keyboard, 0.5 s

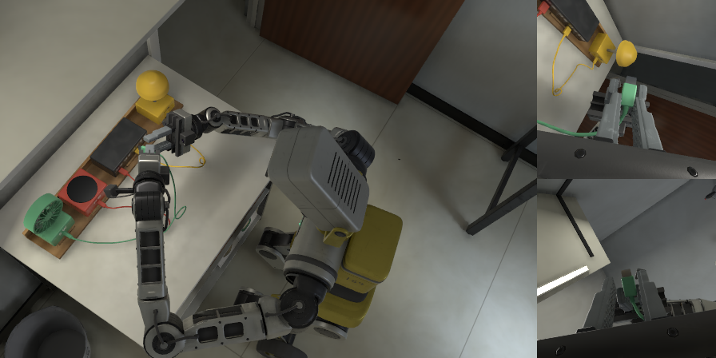R -157 1179 605, -68 -40 -62, -2 85 -52, 27. L -151 1160 573, -11 52 85, 3 -85 52, 15. Base. Camera 1516, 11 91 41, 99 -12 0

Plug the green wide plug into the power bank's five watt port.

R> d24 f16 w31 k3 e3 l7 z15 L> a12 f36 s6 k8 q1 j4 x15
